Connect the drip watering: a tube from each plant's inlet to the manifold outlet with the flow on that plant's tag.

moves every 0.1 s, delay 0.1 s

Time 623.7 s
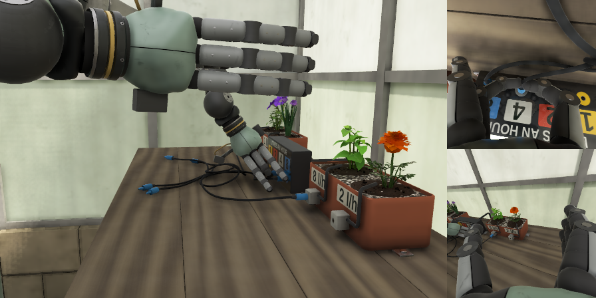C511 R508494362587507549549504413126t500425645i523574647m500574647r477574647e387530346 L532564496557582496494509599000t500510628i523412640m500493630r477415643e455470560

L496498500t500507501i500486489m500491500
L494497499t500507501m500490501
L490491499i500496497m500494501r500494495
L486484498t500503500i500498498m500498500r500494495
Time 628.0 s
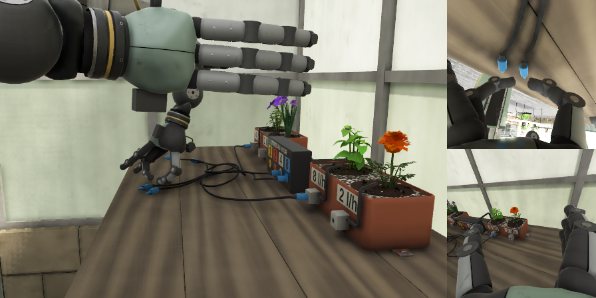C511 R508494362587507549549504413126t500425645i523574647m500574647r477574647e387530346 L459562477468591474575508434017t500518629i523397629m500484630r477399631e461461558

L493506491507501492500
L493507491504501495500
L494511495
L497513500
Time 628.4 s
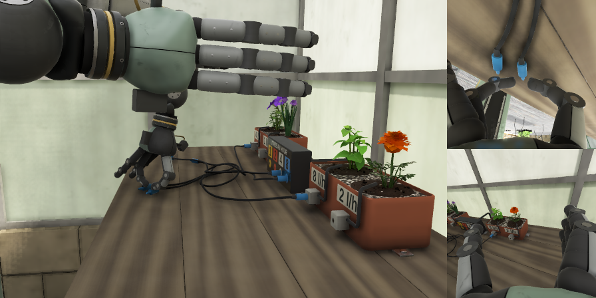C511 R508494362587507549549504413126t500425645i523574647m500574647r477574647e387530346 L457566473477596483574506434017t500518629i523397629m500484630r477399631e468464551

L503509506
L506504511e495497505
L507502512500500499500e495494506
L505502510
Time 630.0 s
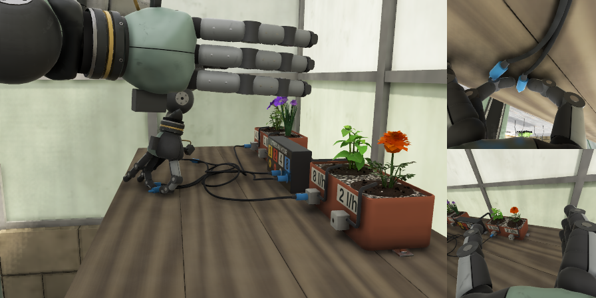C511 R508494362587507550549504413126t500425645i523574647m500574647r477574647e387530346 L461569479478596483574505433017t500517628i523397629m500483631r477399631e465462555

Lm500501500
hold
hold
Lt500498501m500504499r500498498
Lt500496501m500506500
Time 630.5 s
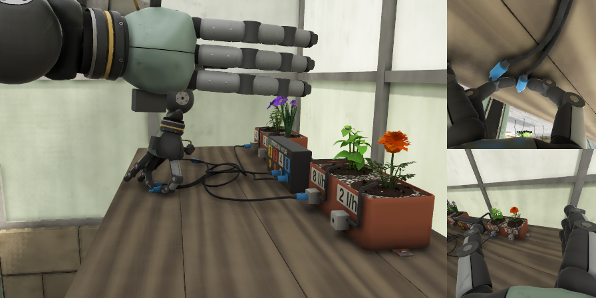C511 R508494362587507550549504413126t500425645i523574647m500574647r477574647e387530346 L461568479478596483574505433017t500518629i523397629m500483631r477399631e464462555

hold
Lt500499501m500502500
Lt500493495i500503502m500515490r500499499
Lt500484488i500506505m500528477r500502501
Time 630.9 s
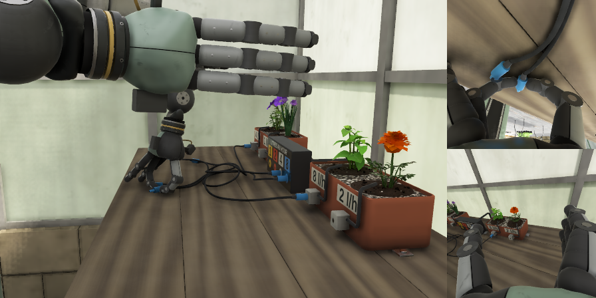C511 R508494362587507549549504413126t500425645i523574647m500574647r477574647e387530346 L462568479478596483574505433011t500515629i523398629m500487631r477400632e464462555

L499502501t500478482i500506505m500534466r500505504
Lt500479484i500506505m500533469r500506504
Lt500478485i500506505m500534469r500504503
Li500506505r500502502
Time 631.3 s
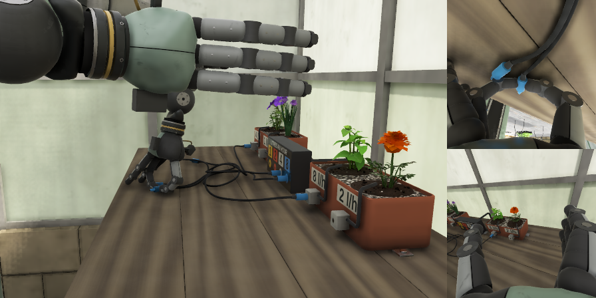C511 R508494362587507549549504413126t500425645i523574647m500574647r477574647e387530346 L462569480478596484575506434006t500513626i523400631m500489629r477409639e465462554

hold
hold
Li500494495m500535468r500487489
Li500491491r500486489
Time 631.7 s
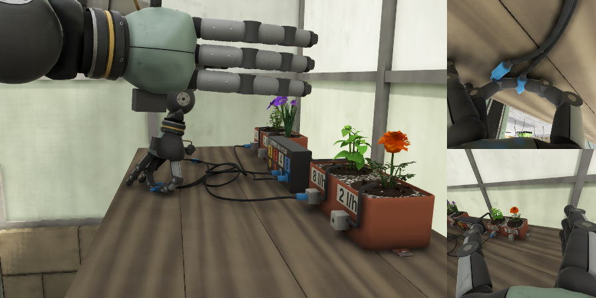C511 R508494362587507550549504413126t500425645i523574647m500574647r477574647e387530346 L462569480478596484574506434006t500512626i523400632m500489630r477410640e465462554

Li500491491
Li500497497
Li500501501
Li500503503
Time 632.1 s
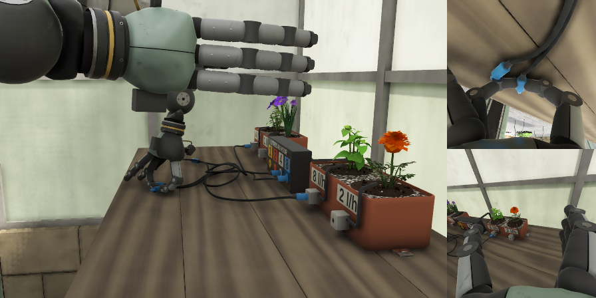C511 R508494362587507550549504413126t500425645i523574647m500574647r477574647e387530346 L462569480478596484575506434006t500512626i523393625m500489630r477397629e465462554

Li500503503
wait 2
L500492501
L502483502500499500500
L506480503500493500500
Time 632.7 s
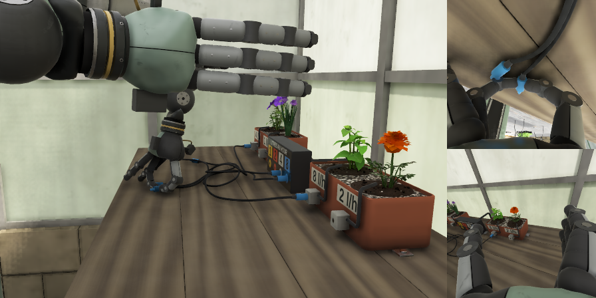C511 R508494362587507549549504413126t500425645i523574647m500574647r477574647e387530346 L462568480478596483575506434006t500512626i523396628m500489630r477397629e464462555

L509480505500486501500
L514482509501480501500
L518485511501476501500
L520489511501475501500
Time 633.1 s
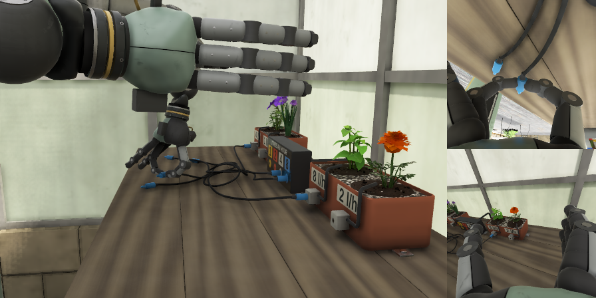C511 R508494362587507550549504413126t500425645i523574647m500574647r477574647e387530346 L466559482481596480586507449006t500512627i523396628m500489630r477397629e459457559

L520492511501475501500
L520494511501474501500e488495508
L519496510501474501500
L519498510501474501500
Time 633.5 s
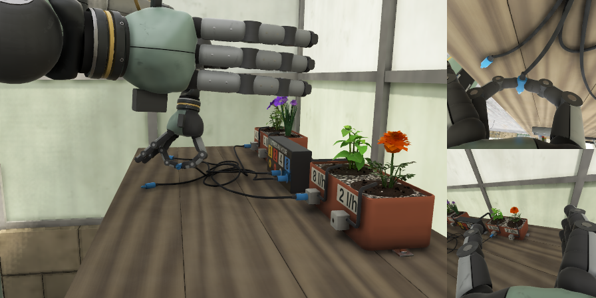C511 R508494362587507550549504413126t500425645i523574647m500574647r477574647e387530346 L477555487489596475599509491006t500512627i523396628m500489630r477397629e452455565

L518499510501475501500
L518499510500474501500
L518499510500474501500
L517499510500474501500
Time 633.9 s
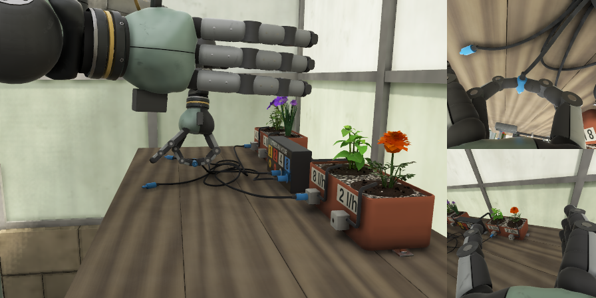C511 R508494362587507550549504413126t500425645i523574647m500574647r477574647e387530346 L485555491497596473595511529006t500512627i523396628m500489630r477397629e448456567

L517500510500474501500
L517500509500475501500e498500501
L518501509500474501500e500499500
L518501509500474501500e500501500
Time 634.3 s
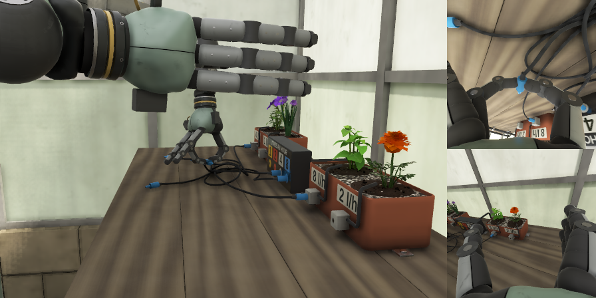C511 R508494362587507549549504413126t500425645i523574647m500574647r477574647e387530346 L493555496506596474576512563006t500512627i523396628m500489630r477397629e446456568

L518501510500475502500e501500500
L519501511499474501500
L519502510499474501500
L519503511499475501500
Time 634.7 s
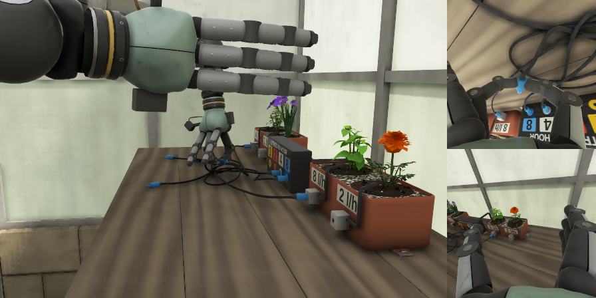C511 R508494362587507549549504413126t500425645i523574647m500574647r477574647e387530346 L501556500513596476550514585006t500512627i523396628m500489630r477397629e447456568

L520504511499475501500
L522504511499474501500
L523506511500475500500
L522507510500478500500
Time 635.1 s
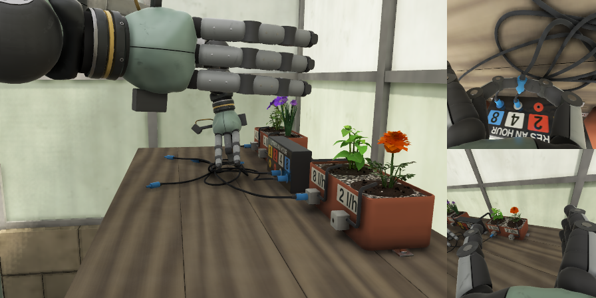C511 R508494362587507549549504413126t500425645i523574647m500574647r477574647e387530346 L512558505520596482509516598006t500512627i523396628m500489630r477397629e450459566

L520508508499482500500
L517509506499489500500e510502494
L514509504500496500500
L508505503
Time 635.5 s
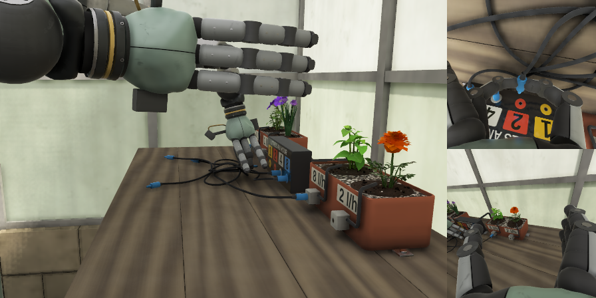C511 R508494362587507549549504413126t500425645i523574647m500574647r477574647e387530346 L520562508523596486487518598006t500512627i523396628m500489630r477397629e453460564

hold
L499499500500500499500
hold
L500499500500500499500
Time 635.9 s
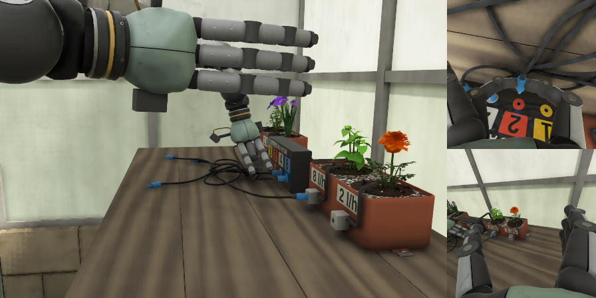C511 R508494362587507549549504413126t500425645i523574647m500574647r477574647e387530346 L522564509523596486486517598006t500512627i523396628m500489630r477397629e454461563

L505497500501499496500
L509496501501497493500
L510496502501497493500
L509497502501497495500
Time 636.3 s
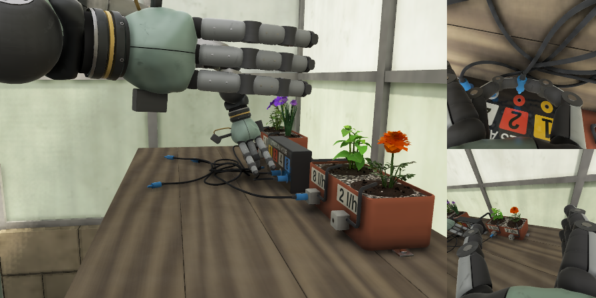C511 R508494362587507549549504413126t500425645i523574647m500574647r477574647e387530346 L525563509530595488485517597006t500512627i523396628m500489630r477397629e453461563

L509498501
L509499501500500499500
L507499501
L504499501
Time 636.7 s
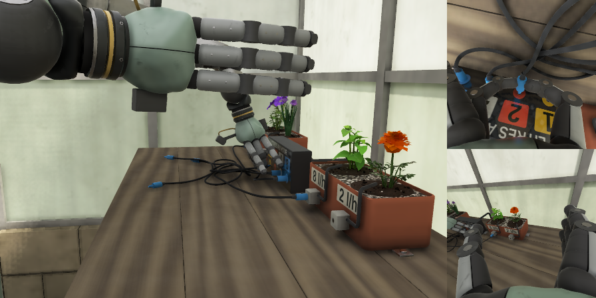C511 R508494362587507549549504413126t500425645i523574647m500574647r477574647e387530346 L529562510533594489483517597006t500512627i523396628m500489630r477397629e454461563

L503499501
L504498501m500529477
L507498501r500500499
L509497501
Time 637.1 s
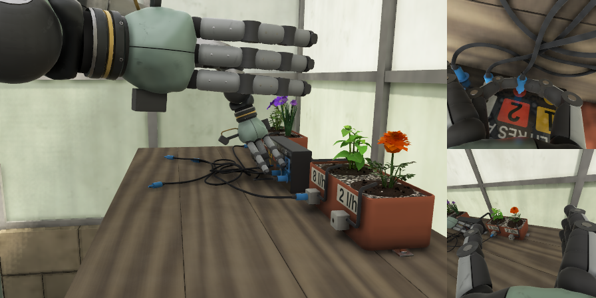C511 R508494362587507550549504413126t500425645i523574647m500574647r477574647e387530346 L530562510533594489485517597006t500512627i523396628m500488630r477396628e455461562

L511497501m500530476r500502501
L513496501r500503502
L514496502m500527481r500499500
L517495502
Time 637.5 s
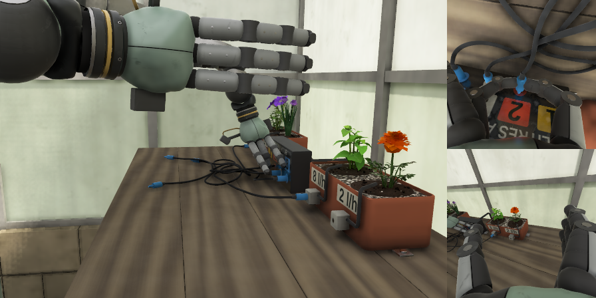C511 R507494362587507550549504413126t500425645i523574647m500574647r477574647e387530346 L531562510533594488488517598006t500512627i523396628m500488630r477397628e456462562

hold
hold
L517495501499494499500
hold
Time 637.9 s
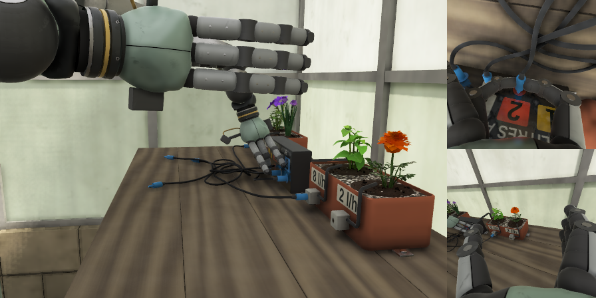C511 R507494362587507550549504413126t500425645i523574647m500574647r477574647e387530346 L532562511532594488488516598006t500511627i523396628m500487630r477395627e456462561

hold
L518495501
L520495501
L521494501
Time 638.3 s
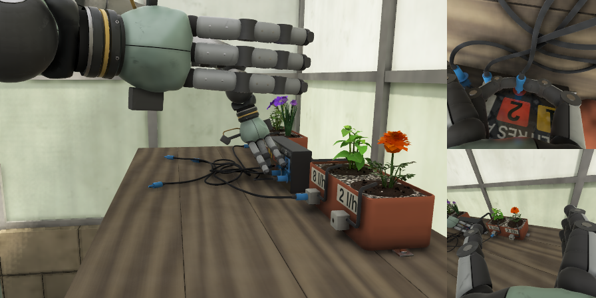C511 R507494362587506550549503413126t500425645i523574647m500574647r477574647e387530346 L532562511533594488489517598006t500511627i523396628m500487630r477395627e456462561

L522494501
hold
hold
L523494502
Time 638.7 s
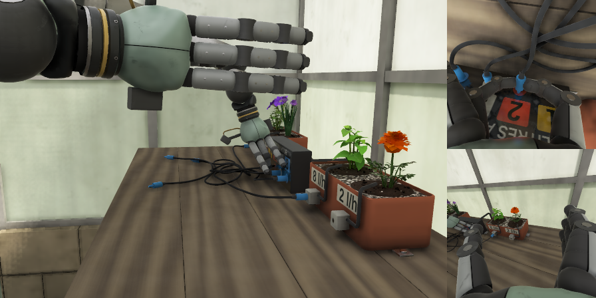C511 R507494362587506550549503413126t500425645i523574647m500574647r477574647e387530346 L532562511533594488489517598006t500511627i523396628m500487630r477395627e456462561

L525494502
L525494501r500502501
L524493500m500524485r500501500
Lr500500499
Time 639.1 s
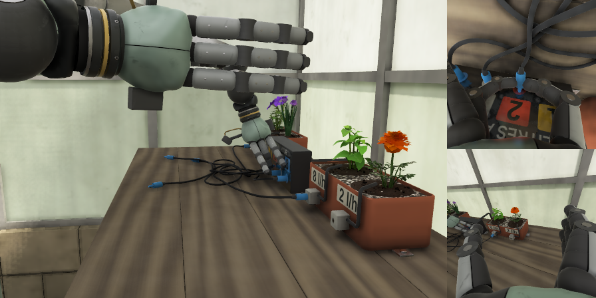C511 R507494363587506550549503413126t500425645i523574647m500574647r477574647e387530346 L533562511533593487493517598006t500511627i523396628m500487631r477395627e456462561

Lr500497497
L522494501
Lr500498497
hold
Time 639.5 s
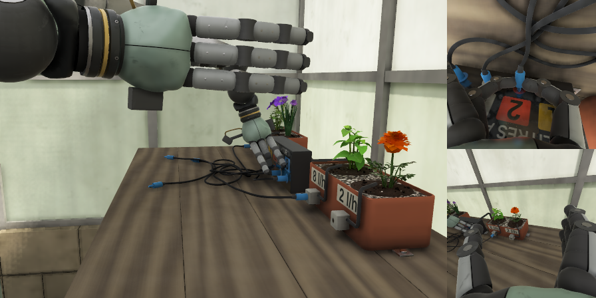C511 R507494362587507550549503413126t500425645i523574647m500574647r477574647e387530346 L533562511533593487494516599006t500510627i523396628m500486631r477394626e457462561

hold
hold
hold
hold
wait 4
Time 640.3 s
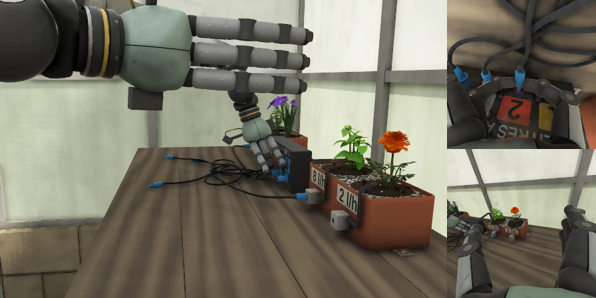C511 R507494362587506550549503413126t500425645i523574647m500574647r477574647e387530346 L533562511533593487494516599006t500510627i523396628m500486631r477395627e457462561

hold
hold
hold
hold
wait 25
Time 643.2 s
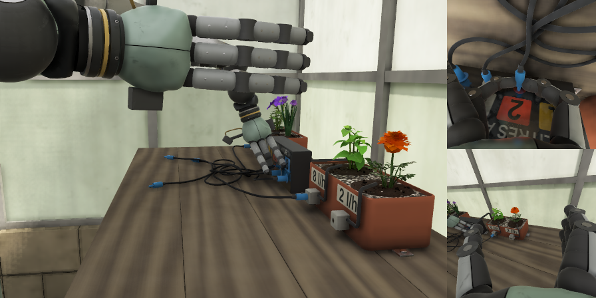C511 R507494362587506550549503413126t500425645i523574647m500574647r477574647e387530346 L533562511533593486494516599006t500510627i523396628m500486631r477395627e457462561

hold
hold
hold
hold
hold
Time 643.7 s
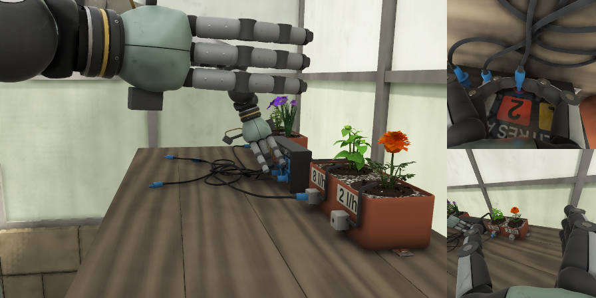C511 R507494362587506550549503413126t500425645i523574647m500574647r477574647e387530346 L533562511533593487494516599006t500510627i523396628m500486631r477395627e457462561

hold
hold
hold
hold
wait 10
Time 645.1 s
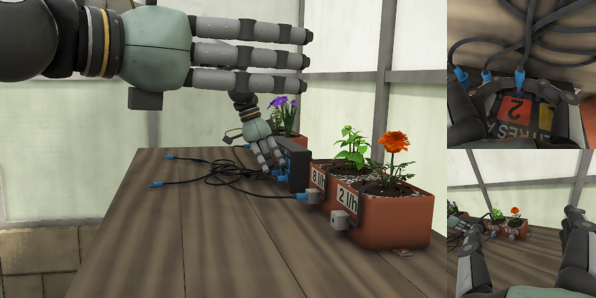C511 R507494362587506550549503413126t500425645i523574647m500574647r477574647e387530346 L533562511533593487494516599006t500510627i523396628m500486631r477395627e457462561

hold
L519494500499488501500
L509496500499493500500
L498498499499498500500e498495502
L490498497500498501500r500498498e496496503
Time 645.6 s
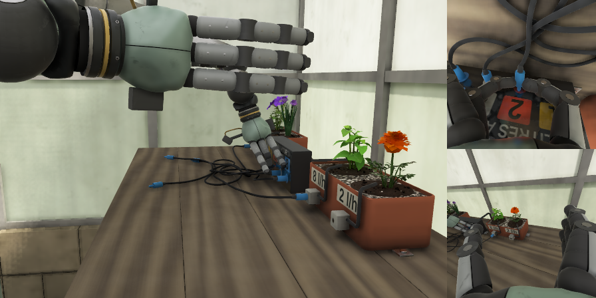C511 R507494362587507549549504413126t500425645i523574647m500574647r477574647e387530346 L533562511535593486496516599006t500510627i523396628m500486631r477396628e455461562

L482496495500498502500r500496496e494498504
L475494491500501502500e491499506
L471491487501506501500r500499499e491497506
L469491483502513501500r500501500e493495505
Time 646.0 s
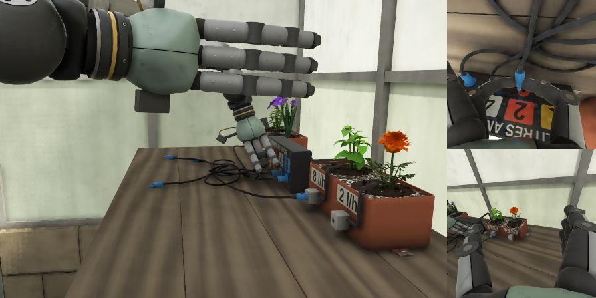C511 R508494362587507549549504413126t500425645i523574647m500574647r477574647e387530346 L526560508533593486499516599006t500510627i523396628m500486631r477395627e452460565

L470493480503519501500e496495503
L471495478503523502500e500496500
L473496477504525502500e504495499
L474499478504525502500
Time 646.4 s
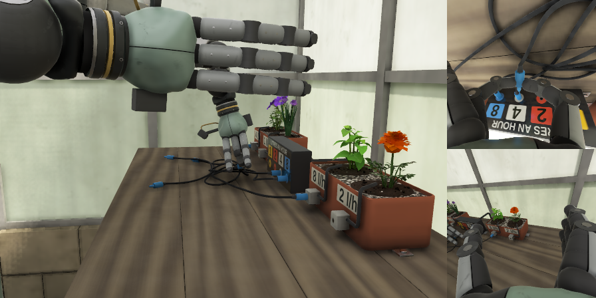C511 R508494362587507549549504413126t500425645i523574647m500574647r477574647e387530346 L513558499526595481527512596006t500510627i523396628m500486631r477400632e451458565

L475500478504525502500
L475502476503525502500
L475504475503525502500
L476508475503523502500
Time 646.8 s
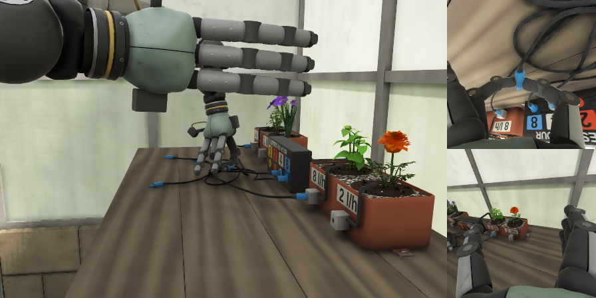C511 R508494362587507549549504413126t500425645i523574647m500574647r477574647e387530346 L502559489516596478561508579006t500510627i523396628m500486631r477401632e455458562

L477511475503521501500
L479514477503516501500e520504485
L483516480502511501500
L489514486
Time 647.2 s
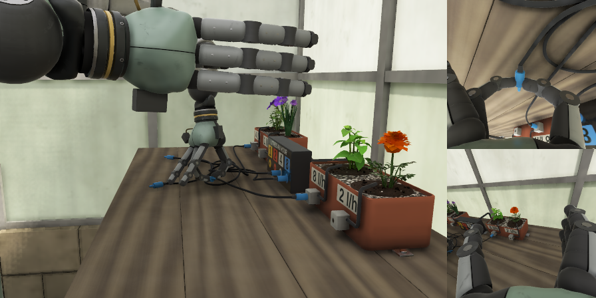C511 R508494362587507549549504413126t500425645i523574647m500574647r477574647e387530346 L493563480509597479579506561006t500510627i523396628m500486631r477401632e462460557

L492512491
L496506496
hold
L498501500
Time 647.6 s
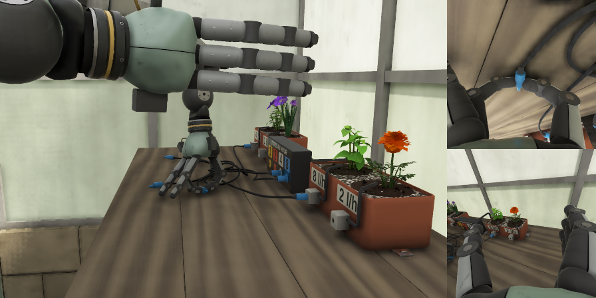C511 R508494362587507549549504413126t500425645i523574647m500574647r477574647e387530346 L490568476507598480582506557006t500510627i523396628m500486631r477401632e465463554

hold
Lt500485488m500520489r500496496
Lt500495496m500508497r500499499
Lt500501500m500501500r500499500
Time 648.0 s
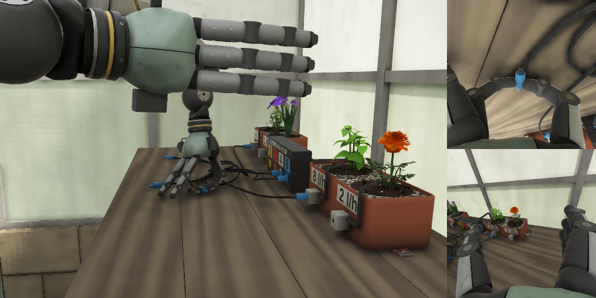C511 R508494362587507549549504413126t500425645i523574647m500574647r477574647e387530346 L490568476507598480582506557006t500510627i523396628m500486631r477401632e465463554

Lm500501500
Lt500501500m500500499r500499499
Lt500501500m500500499r500501501
Lt500503500m500498500r500502502
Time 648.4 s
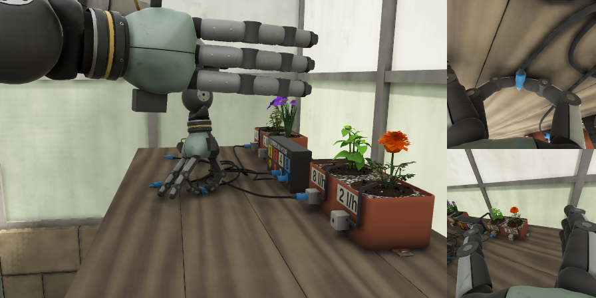C511 R508494362587507549549504413126t500425645i523574647m500574647r477574647e387530346 L490568476507598480582506557009t500512627i523396628m500484631r477401632e465463554

Lt500504500m500497500r500501501
Lr500499499
L500498500t500501500m500499500
Lt500501500
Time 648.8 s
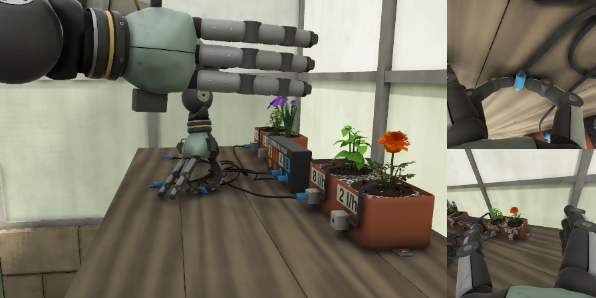C511 R508494362587507549549504413126t500425645i523574647m500574647r477574647e387530346 L490569476507598480582506558016t500515627i523396628m500482631r477402633e465463554

L498498502499500499500t500502501m500502500r500497497
L496499504498500498500i500501501m500503499r500496496
L495500506497500498500
L494500507497500497500t500501501
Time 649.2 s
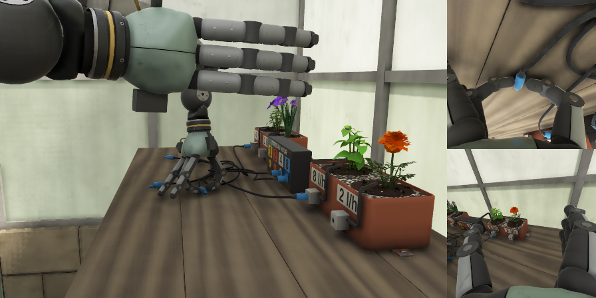C511 R508494362587507550549504413126t500425645i523574647m500574647r477574647e387530346 L489568477509597478582506557015t500516628i523397629m500483631r477403634e461463557

L495501506497500498500m500501500
L496502504498500499500r500496497
L497502502499500499500
hold
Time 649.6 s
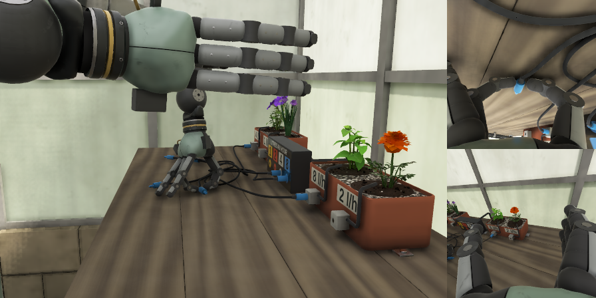C511 R508494362587507550549504413126t500425645i523574647m500574647r477574647e387530346 L488568479511596474582506557015t500517628i523397629m500484631r477403634e457464560

Lr500496497
hold
L498501501500501501500
L498501500500506501500
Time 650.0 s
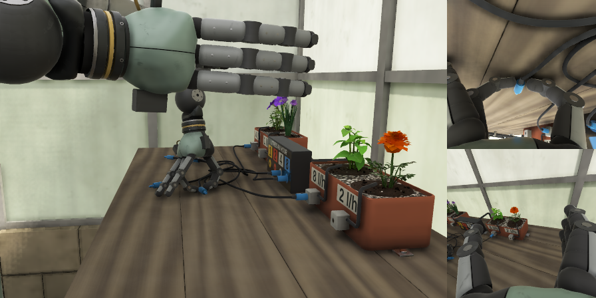C511 R508494362587507549549504413126t500425645i523574647m500574647r477574647e387530346 L488569479512596474582505557015t500517628i523397629m500484631r477399630e457464561

L499500499499511501500t500501502
L499500497499515501500
L500500497500518501500
L500501497500515501500
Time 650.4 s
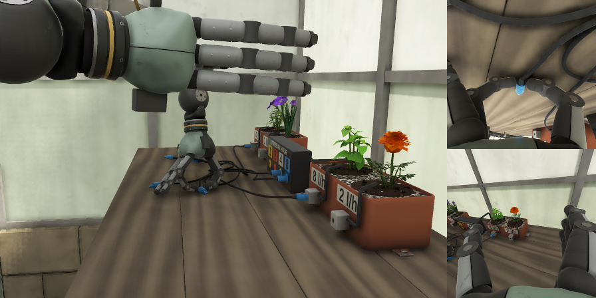C511 R508494362587507549549504413126t500425645i523574647m500574647r477574647e387530346 L487568479506596472591507542014t500517628i523397629m500485631r477398630e458463560

L499502498499510501500
L499502499t500502502
L499502499500502500500
hold
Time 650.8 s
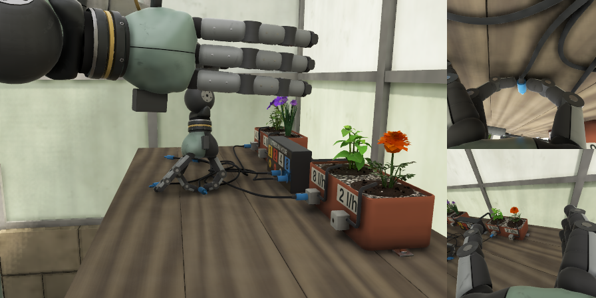C511 R508494362587507550549504413126t500425645i523574647m500574647r477574647e387530346 L488568478502596471595507530014t500516628i523397629m500485631r477398630e459463559

Lt500503503
Lt500501502m500502500
L499502498t500497501m500505500
L499502497m500505500
Lt500502501m500501500
